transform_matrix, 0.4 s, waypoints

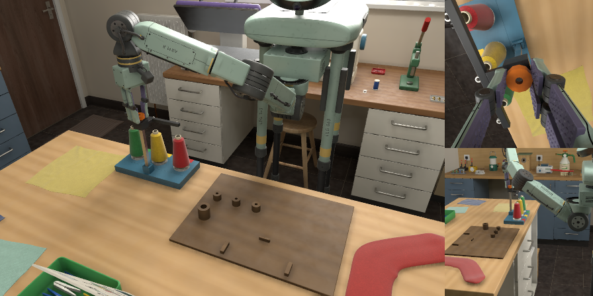R 663 -324 1129, 1 0 -100, 95 -31 1, 27. Base. Camera 1388 294 1576, -76 -37 -53, -42 91 -3
matrix: 0.309 0.951 0.006 0.663 0.951 -0.309 -0.001 -0.324 0.001 0.006 -1.000 1.129; gripper: 0.027
base: 0.000 0.000 0.000

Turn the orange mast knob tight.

matrix: 0.940 0.342 0.002 0.662 0.342 -0.940 -0.003 -0.325 0.001 0.004 -1.000 1.129; gripper: 0.000
base: 0.000 0.001 0.000
